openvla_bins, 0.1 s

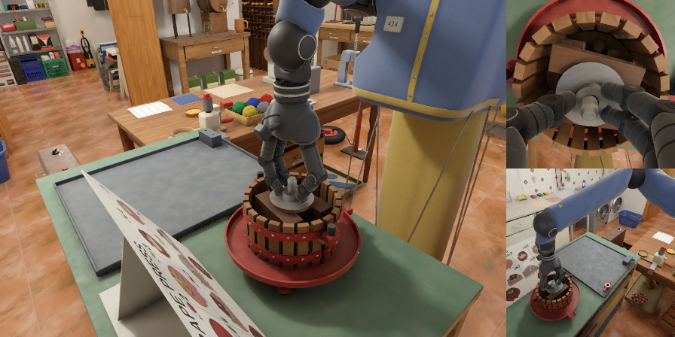R 75 36 648, 6 87 49, -66 -34 67, 26, tips 0 -27 176, 15 20 177, -15 22 178. Base. Camera 520, -4 -87 -49

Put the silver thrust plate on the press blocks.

128 128 128 128 128 128 19 128 128 128 128 128 128 128 128 128 128 128 128
